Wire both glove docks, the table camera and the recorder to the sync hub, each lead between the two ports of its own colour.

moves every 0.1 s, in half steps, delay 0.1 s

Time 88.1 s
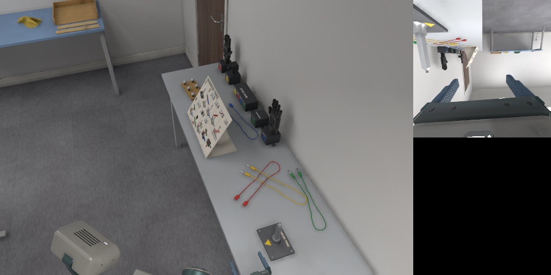C546 R530825392469514594405505468110e485756341

hold
R500498500
R500490500e500490500
R500480500e500480500
R500470500e502470499
R500464500e500462500
R500454500e498456501
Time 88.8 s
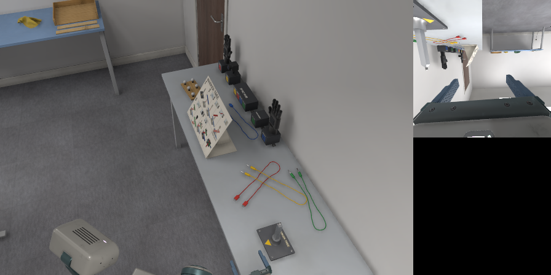C546 R530820392469514594405505468110e485750341

R500446500e493452505
R500448500e495454503
R500454500e498456501
R500458500e502458499
R500458500e502458499
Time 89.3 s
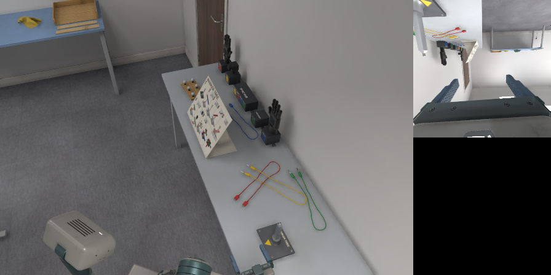C546 R530807392469514594405505468110e484738341

R500456500e500458500
R500458500e500458500
R500458500e500458500
R500460500e500458500
R500460500e500458500
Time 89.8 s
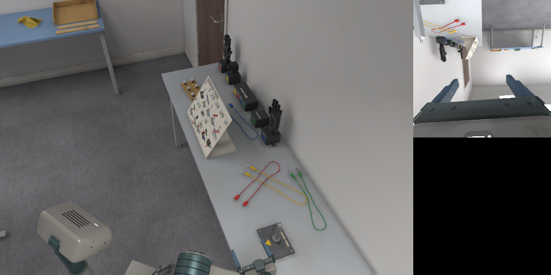C546 R530796392469514594405505468110e484727342

R498460501e502458499
R498458501e502456499
R500456500e502456499
R500456500e500456500
R500456500e500456500
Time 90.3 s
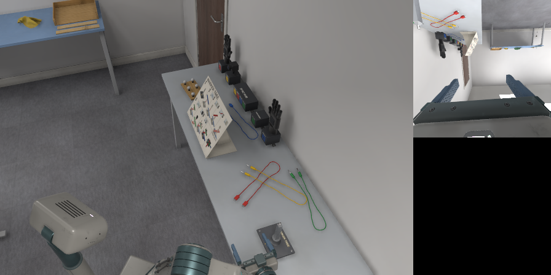C546 R530785392469514594405505468110e484716341

R500454500e498456501
R500456500e500458500
R500460500e502458499
R500458500e502458499
R500458500e500458500
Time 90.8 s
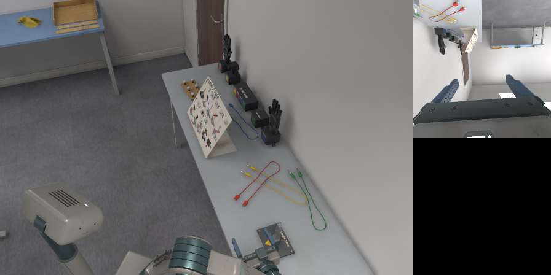C546 R530774392469514594405505468110e484704341

R500458500e500458500
R500460500e502458499
R500466500e507460495
R500476500e508468494
R500486500e505482497
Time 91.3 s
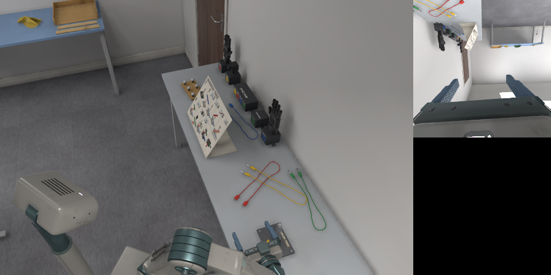C546 R530764392469514594405505468110e485694341

hold
hold
hold
B502500502
B508500506
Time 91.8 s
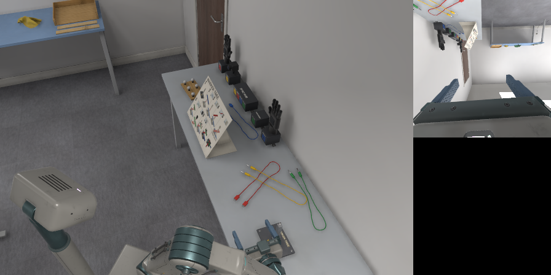C546 R530763392469514594405505468110e485693341

B515500512
B522500519
B528501525
B534501530
R499500503 B540501533
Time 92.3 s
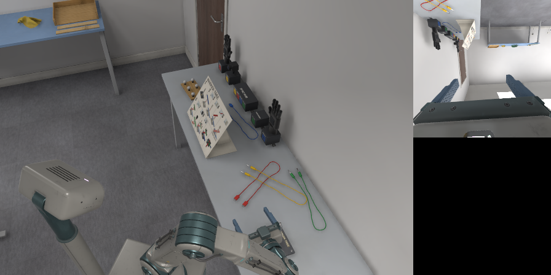C546 R530763409463514592408505462110e489693355

B546502536
R499500503 B551502542
B556502546
B560503548
B564503553
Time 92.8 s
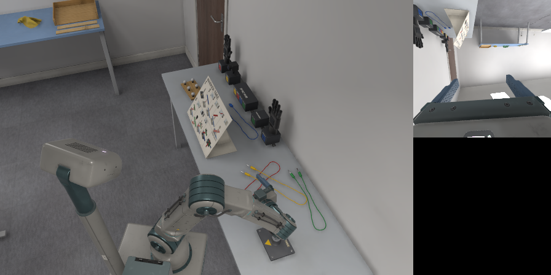C546 R528763448449514585415505448110e495693388

B568504556
B571504557
B573504559
B574504559
B575504561
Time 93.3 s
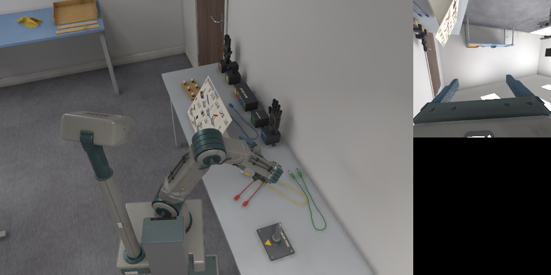C546 R514763499432514572428505431110e495693434

B576505562
B576505562
B575505560
B573504558
B571504557
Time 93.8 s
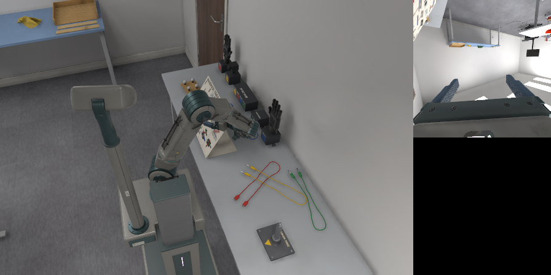C546 R488763549418514555445505417110e485693481

B569504555
B566504554
B562504549
B558503546
B553503541
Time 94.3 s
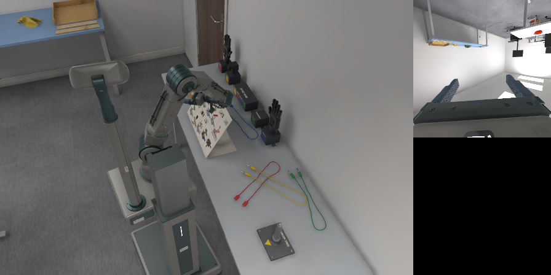C546 R457763586408514538462505407110e467693519

B548503537
B542502534
B537502528
B531502522
B524501517
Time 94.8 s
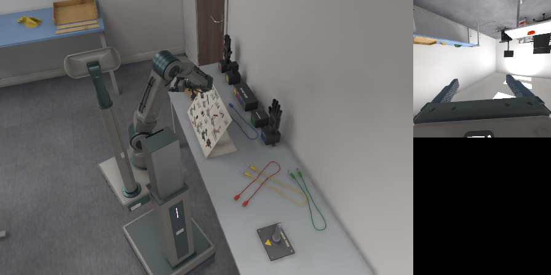C546 R433763607404514526475505403110e452693541

R503498499 B517501510
R503498497 B511501506
hold
B502501498
B502501493
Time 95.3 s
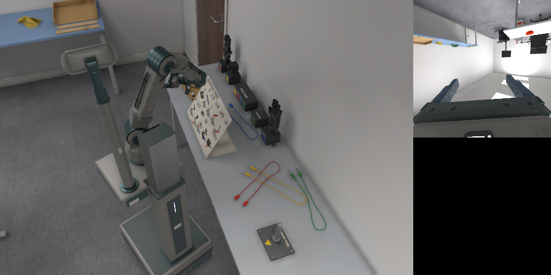C546 R429762611404514524476505403110e448693545

B505501487
B507501480
B509501473
R502500501 B511500466
B514500459
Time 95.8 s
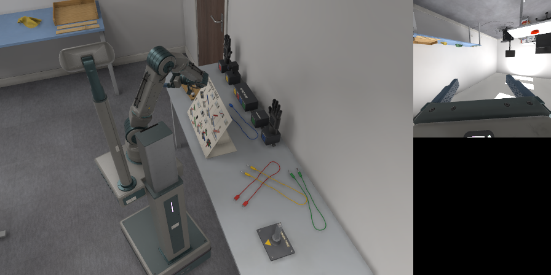C546 R433762613406514531470505405110e448693547

B516500452
B517500446
R501500498 B518500439
B520499434
B522499428
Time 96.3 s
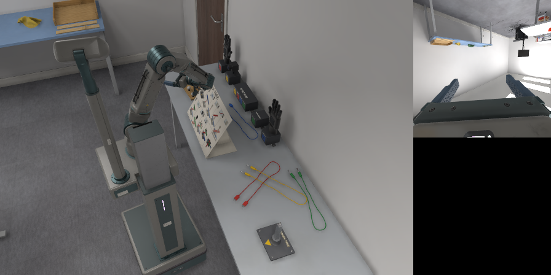C546 R445762617413514547454505412110e448693549

B524499424
B526498419
B527498414
B528497410
R502500500 B528497409
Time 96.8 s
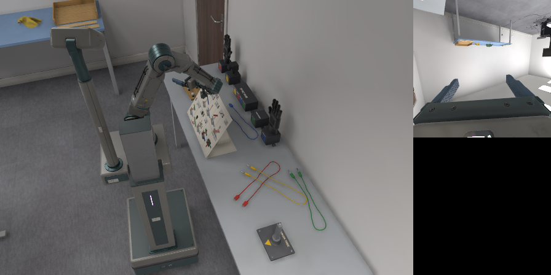C546 R463762619428514568432505426110e448693552

B529497407
B530496407
B531496406
B532496405
B532496407
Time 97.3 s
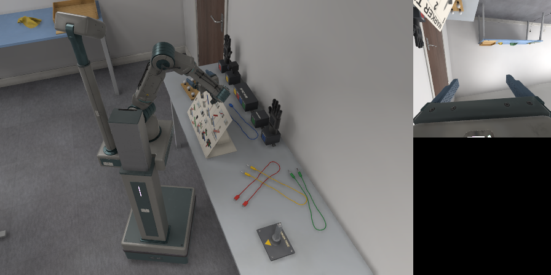C546 R485762613453514587413505452110e450693555

B532496406
B531496408
B531496409
B531496411
B531496413
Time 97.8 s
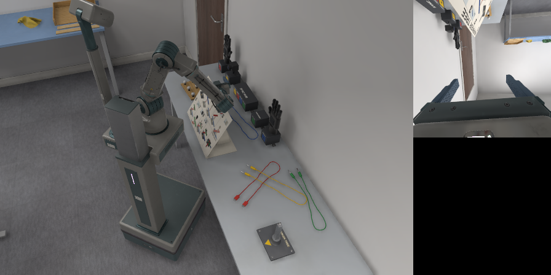C546 R505762601484514598402505483110e453693557

B530496416
B529496420
B528496423
B527497426
B526497429
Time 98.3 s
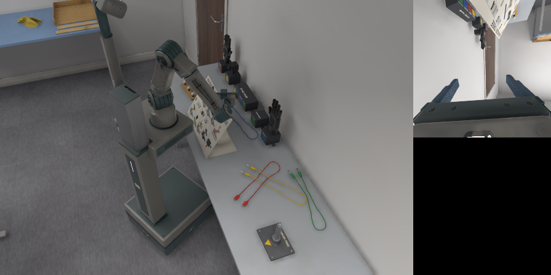C546 R519763585514514598401505513110e456693559

B525497432
B523497434
B522497439
R499500502 B520497444
B519498449
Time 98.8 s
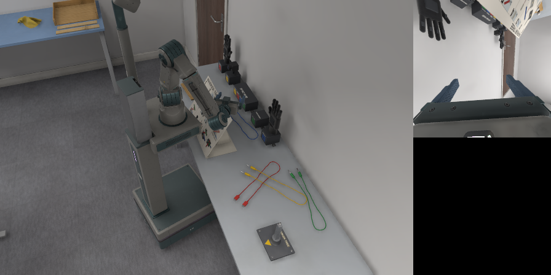C546 R526763570537514592407505537110e459693559

B516498454
B515498459
B513498463
B511498469
B509498475
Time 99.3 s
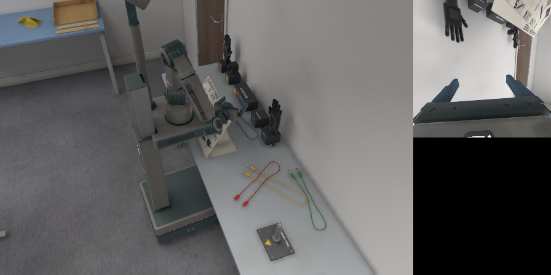C546 R529763560551514585414505550110e461693560

B507498480
B505498485
R502500502 B503498490
hold
hold
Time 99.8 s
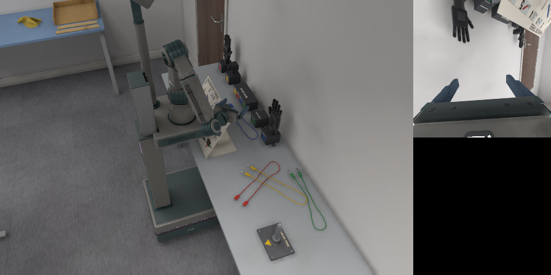C546 R530763557554514583416505554110e462693560

hold
B500500500 E503503
E521519
E550545
E576568
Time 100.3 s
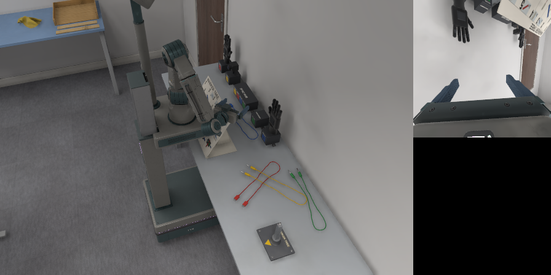C546 R530763557554514583416505554110e462693560

E586577
E572564
hold
hold
hold
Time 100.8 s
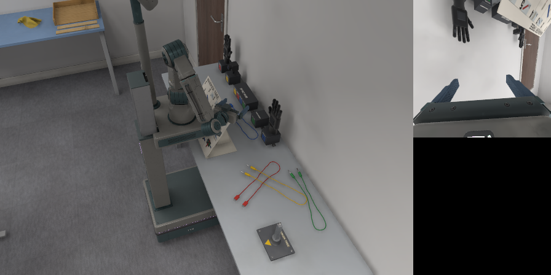C546 R530763557554514583416505554110e462693560

hold
hold
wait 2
R509506514489498494460
R517514532480494487460
R530524554466488478460
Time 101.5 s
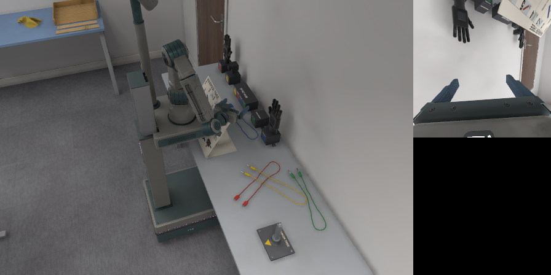C546 R531763559554516583416510553087e463693562

R539532568454482472463
R546538580446476465500
R549542588444472464500
R549544588445468462500
R549544588447464463500
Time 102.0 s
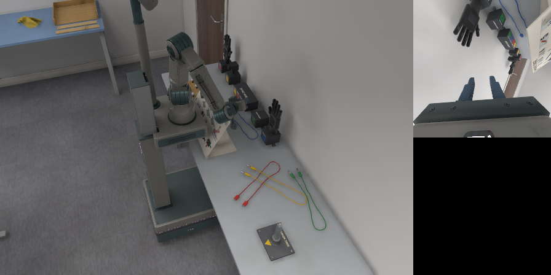C546 R542773578544538581417551521034e468689572

R547546588449460464500
R545548587450458465500e521500511
R542550580451456463500
R539552577454454463500
R535554572458452464500
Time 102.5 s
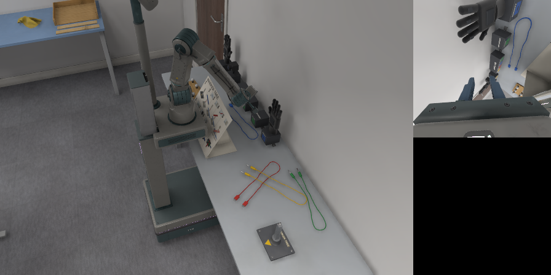C546 R554786600531561573442573464034e476690574

R529556569459452465500
R521558563460450464500
R516560560460448464500
R511560557462446465500
R504560556463446467500
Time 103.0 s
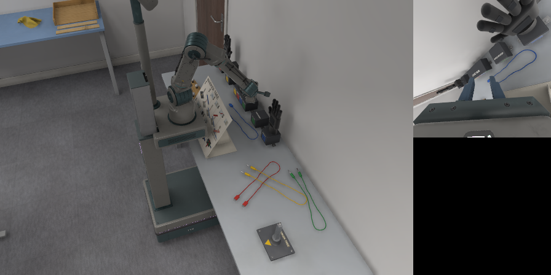C546 R560801617522577560493563422034e488694571

R497560557465444468500
R492560559466442471500
R485560560465440475500
R478560563466438478500
R471558568469434482500
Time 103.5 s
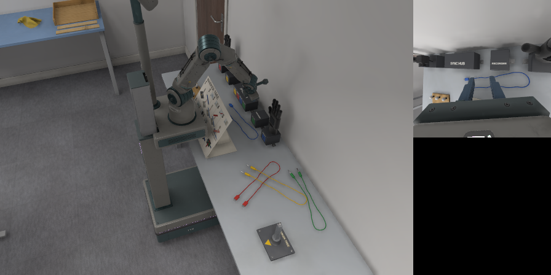C546 R559817632515588544551531420034e503698580

R466558570472434485500
R460558572475432487500
R455556574477430488500
R451556576480428492500
R450556578481428493500
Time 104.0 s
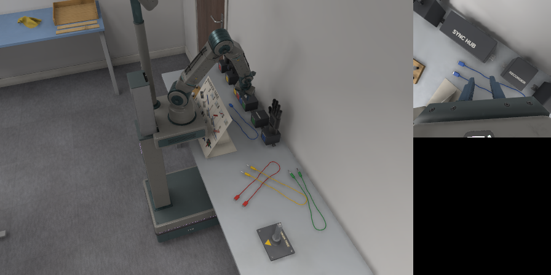C546 R549832651504596529592507462034e515703602

R450558578486428493500
R450558578490428493500
R453560573494434495500
R461558563496444495500
R472548544497460496500
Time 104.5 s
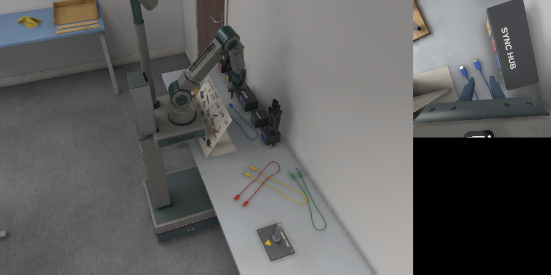C546 R537847670495598518597501524034e523714624

R481532528499474497500
R491516513
R498506504500496500500
hold
hold
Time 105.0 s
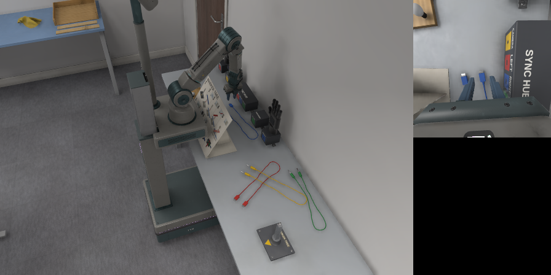C546 R534854676493598516592500540034e525717629

R503514495500496500500
R504530488500490500500
R505542487500488500500
R503544490501490498500
R500542496501492498500
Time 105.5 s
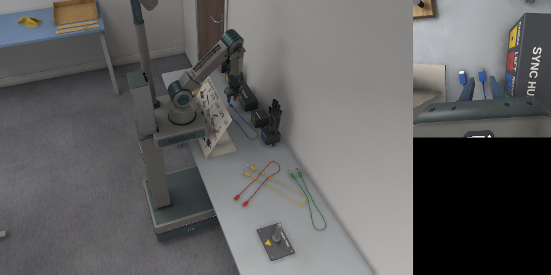C546 R535860674492598515589500546034e529723630

R499538497
R501528498500498500500
R500518500
R500508500
R500504500
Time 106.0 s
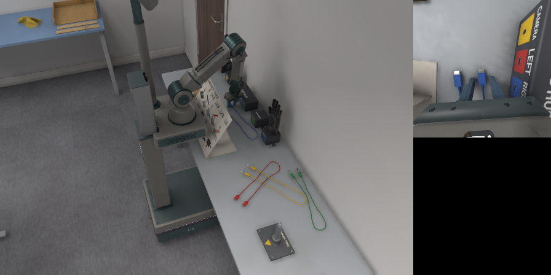C546 R535867673492598515587500549035e531728633

R500502500500500500466
hold
hold
hold
R502500501
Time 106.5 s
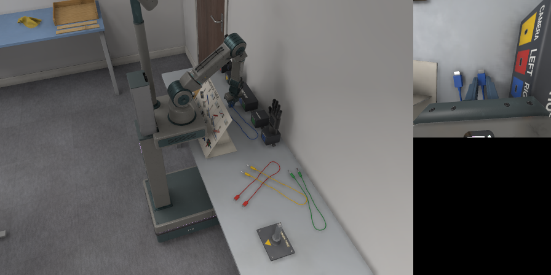C546 R534867673492598515587500549017e531728633

R502494501
R503484499
R501472498
R501466498
R501476498
hold
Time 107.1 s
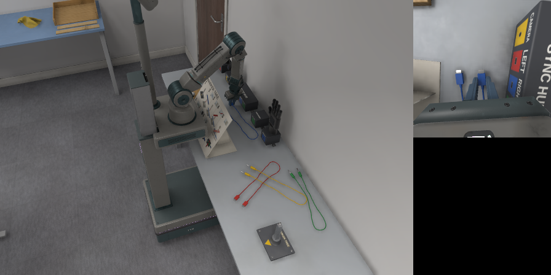C546 R535862673492598515587499549017e530723630

hold
hold
R501480498496506498500
R502462492495514497500
R505456482489530494500
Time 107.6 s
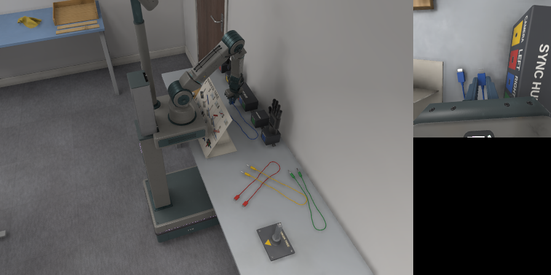C546 R535858672494599514590500545017e526720630

R510460472487544491500
R515458458487554491500
R521456446490560493500
R528452429494562495500
R534450418498562495500
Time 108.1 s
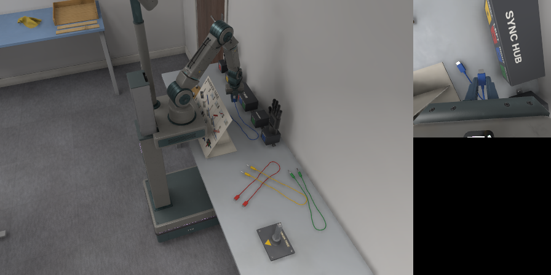C546 R540846660505600505600495498017e512707632

R538450409502560496500
R542456402503560499500
R546468398506558501500
R549480397507558499500
R551496398507560499500
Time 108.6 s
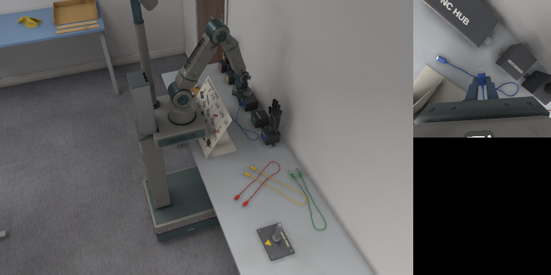C546 R550836635509599505584495446017e509700615

R551512398507560499500
R550530400508560497500
R546540402508558497500
R538544414506550497500
R530540430504542497500
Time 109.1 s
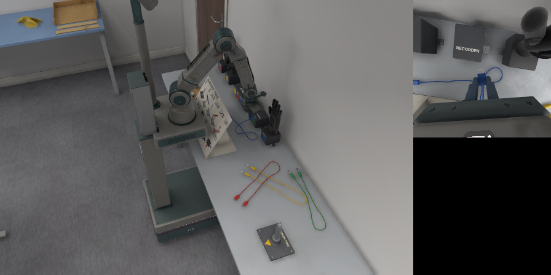C546 R562844610514599506546499411017e519706601

R518530453504530497500
R512518472501518498500
R506508488
R502502496500502500500
hold
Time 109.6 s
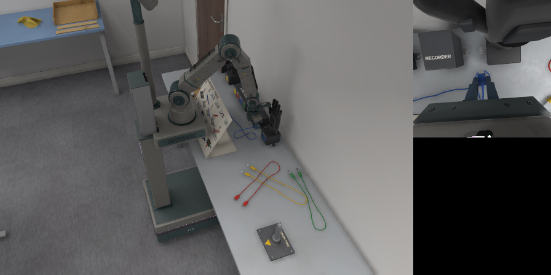C546 R565848603516599505531500405017e523709597

hold
R504500484
R508502468
R510510455501502498500
R510520455
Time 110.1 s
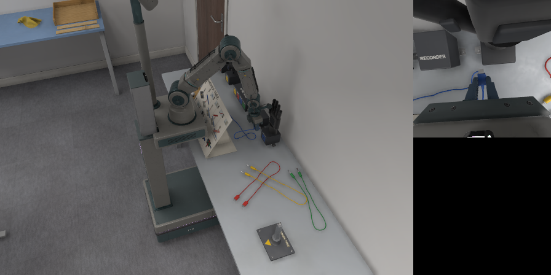C546 R566849597516599506531500405017e523710592

R508532463
R508542472
R508546480498500499500
R508540484
R511526492
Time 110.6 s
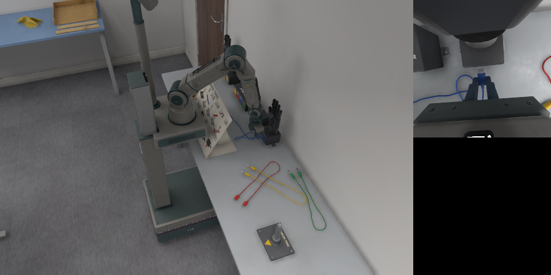C546 R569859590516599505531500405017e530719585

R514512498
R518504505
R517502507
R519500507501500498500
R523500508503500495500
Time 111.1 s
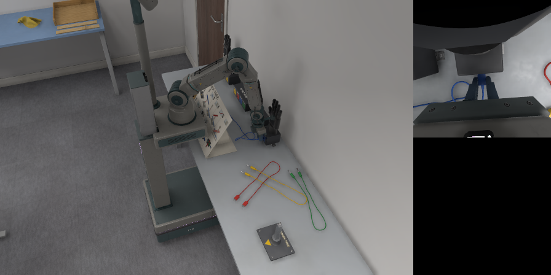C546 R572861590516599505530500405017e532721586

R527500509
R525498508501500494500
R528498508
R523498507
R515500506500500496500
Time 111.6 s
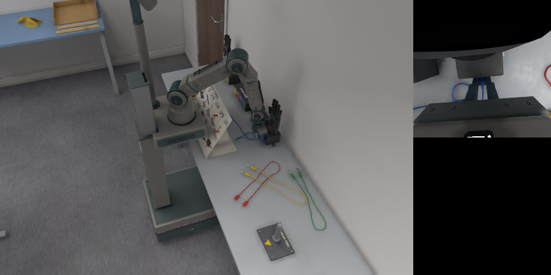C546 R573861591517598506531500405017e532722586

R505500503501500498500
R498500499500500500500
R494500499
R494500499
R494500499499500502500
